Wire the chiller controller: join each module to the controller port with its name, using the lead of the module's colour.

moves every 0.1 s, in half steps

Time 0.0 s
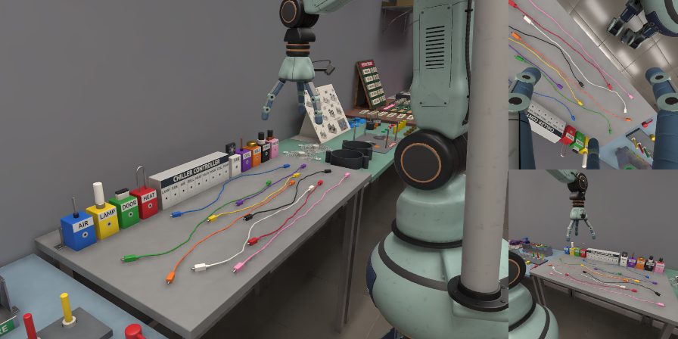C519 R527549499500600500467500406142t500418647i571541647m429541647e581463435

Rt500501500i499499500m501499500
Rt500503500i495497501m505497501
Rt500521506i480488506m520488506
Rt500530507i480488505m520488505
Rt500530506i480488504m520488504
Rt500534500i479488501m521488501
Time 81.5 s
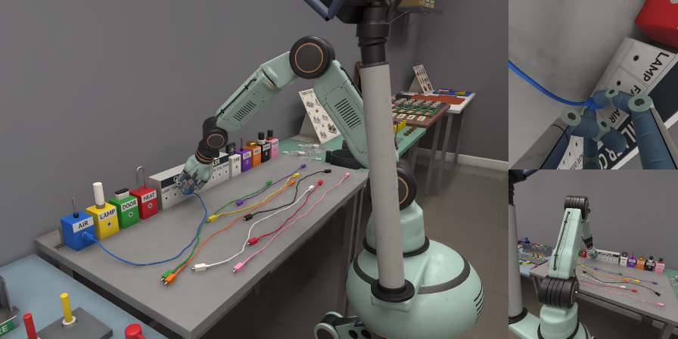C519 R446622536461586531432450554023t500528601i516501641m486503641e536513496

Ri509506499m491506499
Ri502505503m497504503
Rt500500499i497504504m502503504
Rt500500498i493502503m506500503
Ri495501503m504500503
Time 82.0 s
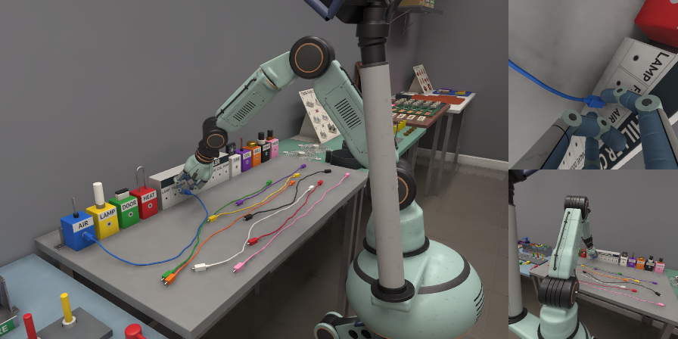C519 R446622536461586531432450554030t500528601i519508644m481509644e536513496

Ri498501502m502501502
hold
Rt500500501m500501501
Rt500500502
R501500499i499500500
R508502491499496499500
R517504485497492497500
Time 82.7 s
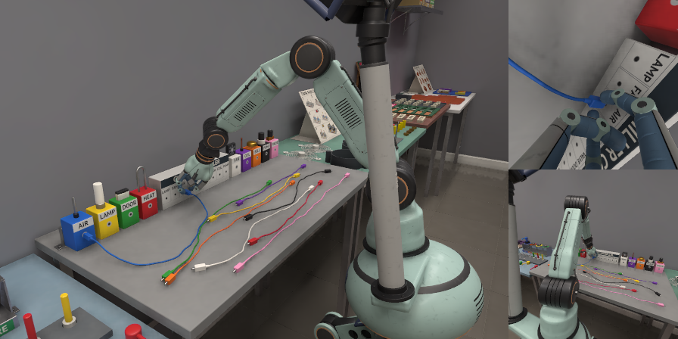C519 R447622536461587530431450553029t500528602i517509646m483510646e536512496

R521506484497492497500
R518506484498492496500
R512504490498494496500
R504500496499498499500
R500500500
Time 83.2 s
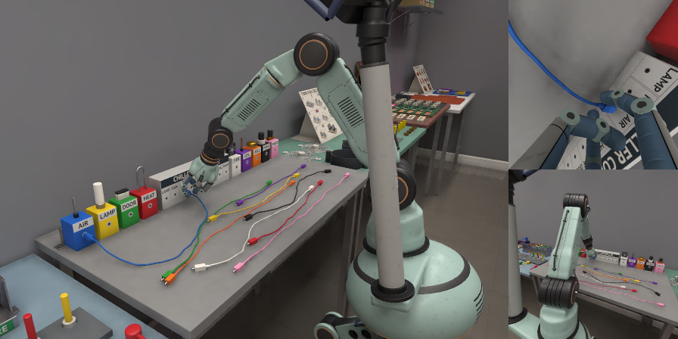C519 R451623532461588527427453550028t500528602i516509646m483510646e539511496

hold
Ri494497500m507496500
hold
Ri494497500
hold
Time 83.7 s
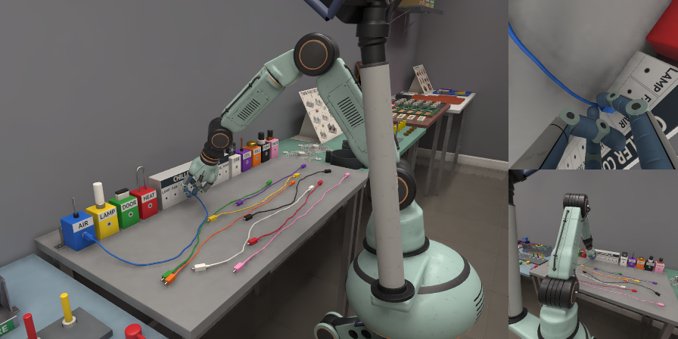C519 R451623533461588527427453550020t500528602i511507646m489506647e538511496

hold
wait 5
Rt500500499
Rt500500498
hold
hold
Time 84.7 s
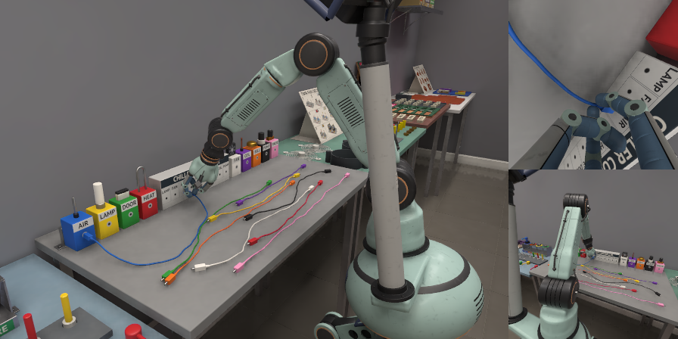C519 R451623533461588527427453550019t500528601i510506647m490506647e538511496

R497500503
R492500506t500500501
R487500507t500500502
R487498507
Rm500505501
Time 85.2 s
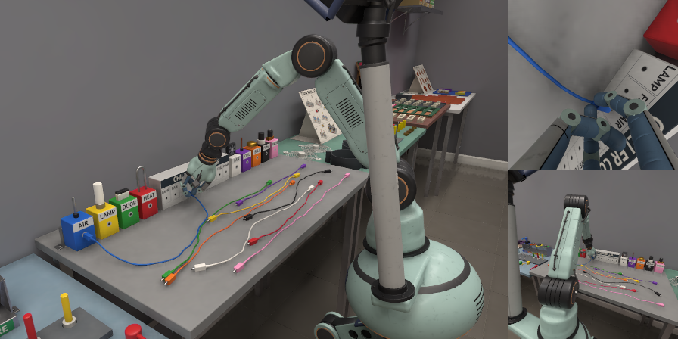C519 R449623534461588527427453550017t500528602i510503646m490501645e537512496

Ri499504501m500510502
Rt500500499i499507502m500515504
Rt500500498i499509502m499519504
Ri489501496m511507497
Ri483494489m518499490
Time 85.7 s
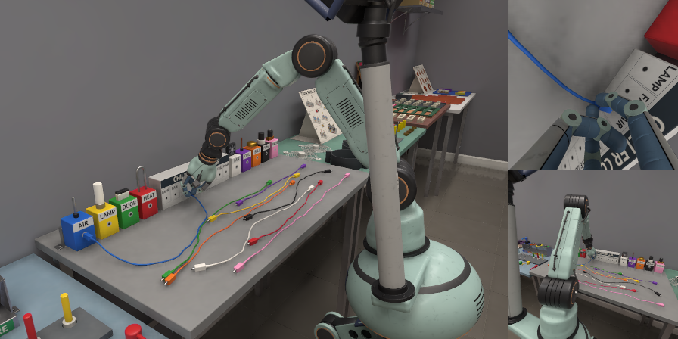C519 R449623534462588527427453550016t500528601i510506647m491503646e537512496

Ri483493489
Rt500500501i484495490m513502493
Rt500500502i483497491m511504496
Ri483498491m510505496
hold
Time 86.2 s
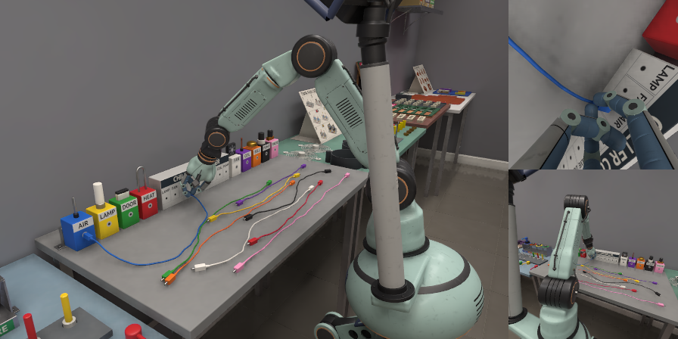C519 R449623534461588527427453550014t500528602i510503646m494501643e537512496

hold
hold
hold
R500500508
R500498514
R493498516
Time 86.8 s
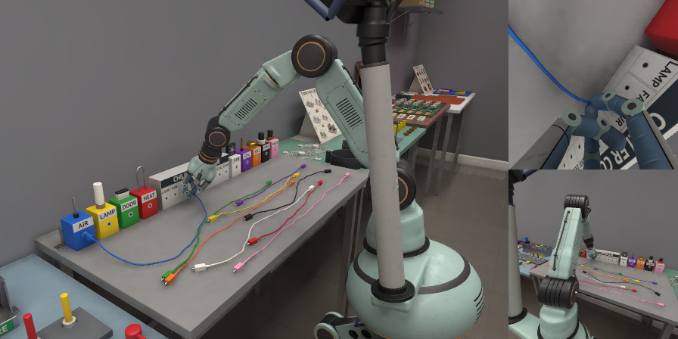C519 R449622535461588527427453550013t500528602i508500644m493500643e537512497

R486498515
R482500513
R482502513
R483504512
hold
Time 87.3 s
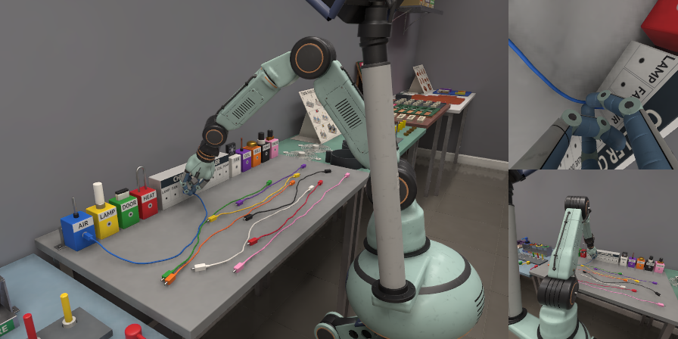C519 R448622537462588526427453550015t500528602i507494641m493496641e536513498

Rt500500499
Rt500500498
hold
R486502506
R485502505
R485502505
hold
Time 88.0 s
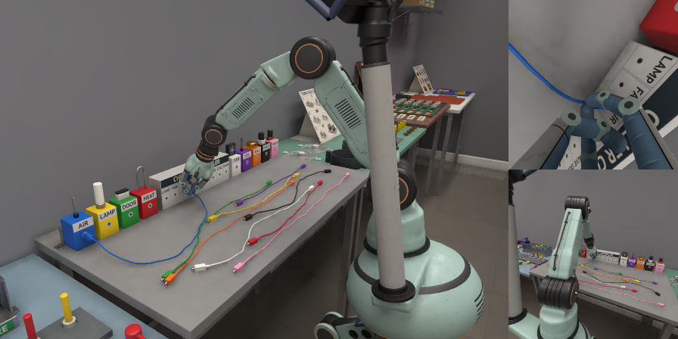C519 R447622536462589527427454550015t500528600i507494641m492495641e536513497

R494502500
R504502496
R510502490
R512502490
R510500493i487500493m513503495
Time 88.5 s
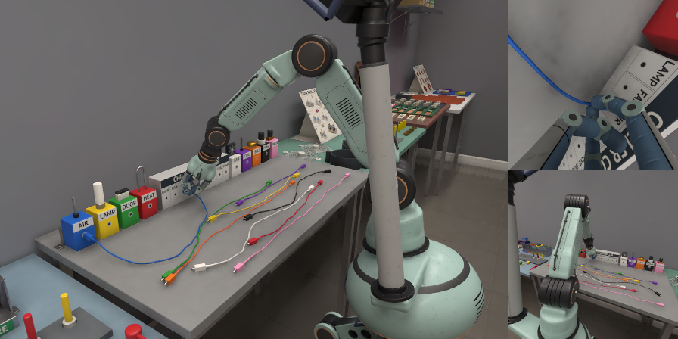C519 R449622535461588527427453550014t500528600i506503644m492504645e538512497

Ri486496491m513499493
Rm514497492
Ri486494491
R503500497t500500501i506504501m494504500
Ri508505499m492505499
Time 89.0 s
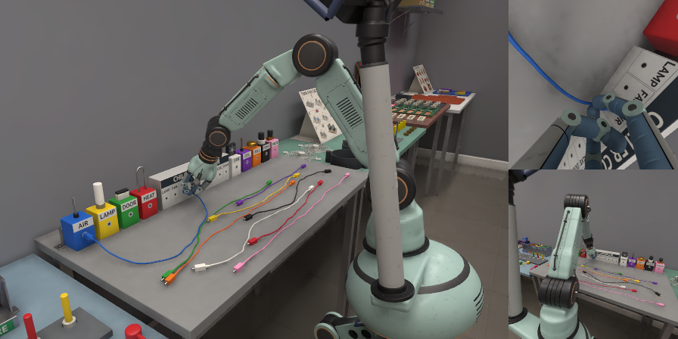C519 R450622534461588527427453550016t500528601i507504644m491506644e538511496

Rt500500502m492505499
Ri510505500m490505500
Ri507504503m496502502
Rt500500499i504502503m499500503
Rt500500498i500501502
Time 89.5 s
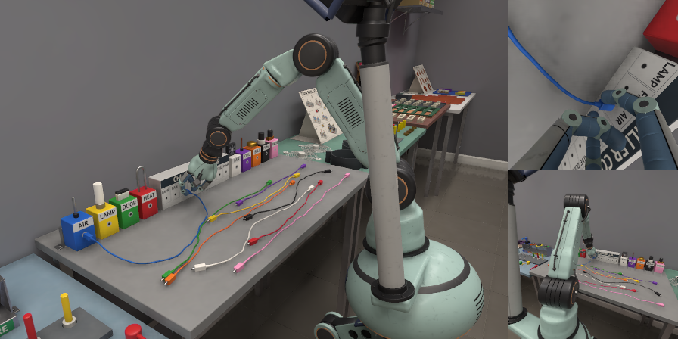C519 R450622534461588527427453550031t500528602i518510646m482511646e538511496

hold
hold
hold
R504484498t500500501
R511466497500504500500
R528458505499516499500t500500502
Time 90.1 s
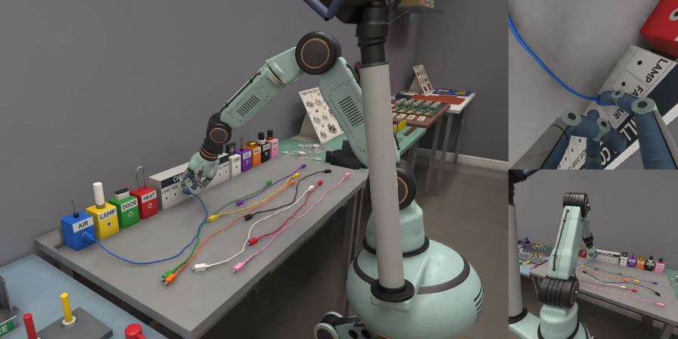C519 R450620534461588527428453550029t500528601i517510646m483510647e540510495

R543462516499528499500
R550474525499534499500
R553488531499536499500
R552496535500536497500
R552500538500536497500
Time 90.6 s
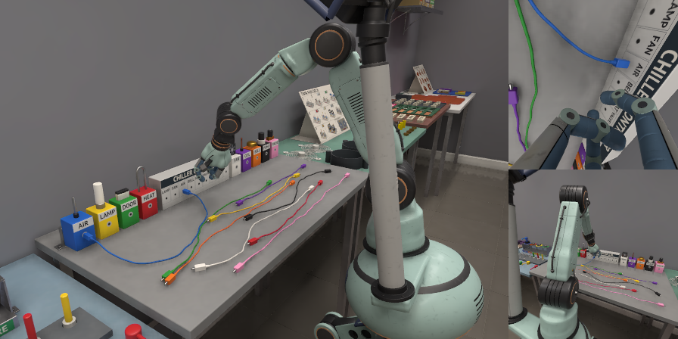C519 R464612541472589536446454570029t500528603i517510646m483510647e548505494

R552502538499536499500
R553502537500536500500
R552504538500536500500
R552504538499536499500
R551502540499536499500
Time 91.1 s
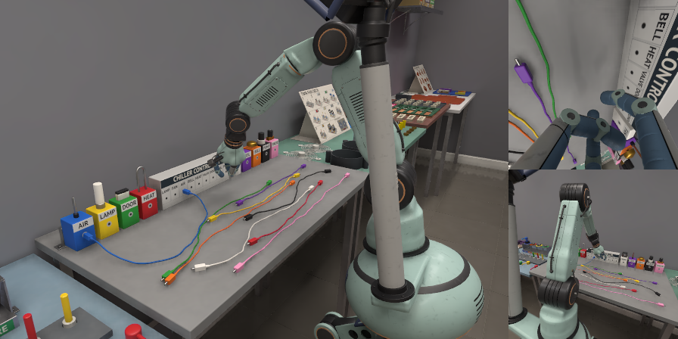C519 R479613551485589542472455585029t500528603i517510646m483510647e551504495

R552502538499538499500
R552502538499538499500
R551502540499536499500
R551504540499536499500
R551504540500536500500
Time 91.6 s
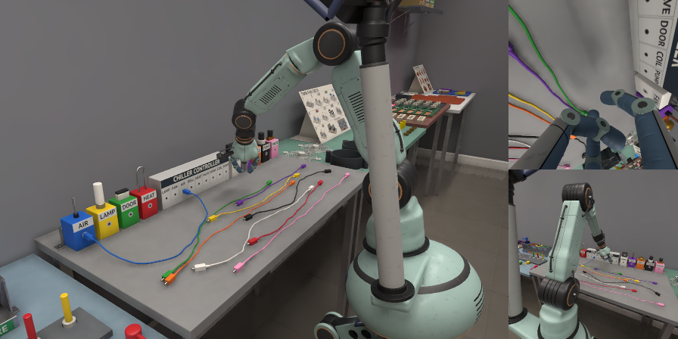C519 R493614562501590543502457590029t500528603i517510646m483510647e551505498

R552506541500536500500
R553508540499536499500
R549510538499534499500
R548510537500532500500
R540510530500526500500
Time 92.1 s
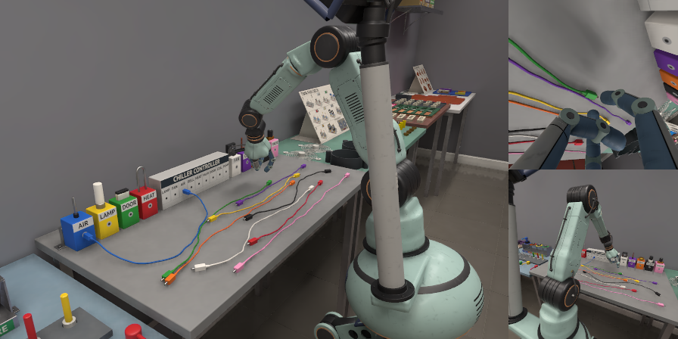C519 R506616572513591540529458586029t500528603i517510646m483510647e551506502

R530508520500518500500
R514504511500510500500
hold
R500500500
hold
R500502500
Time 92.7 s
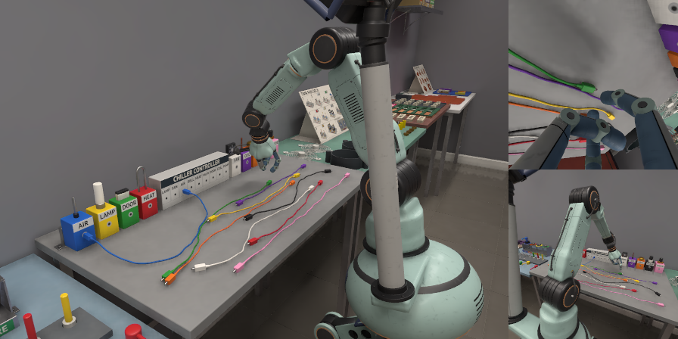C519 R512617575518591538539458582029t500528603i517510646m483510647e551507504

R501516496
R503532494501498499500
R503546494
R503550494500498500500
R501538496
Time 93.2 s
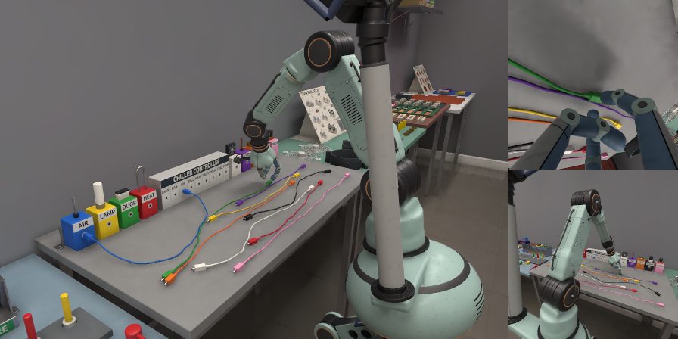C519 R512626574518591539538457582029t500528603i517510646m483510647e548510506

R501524499
R500510500
hold
hold
hold
Ri492495501m508495500
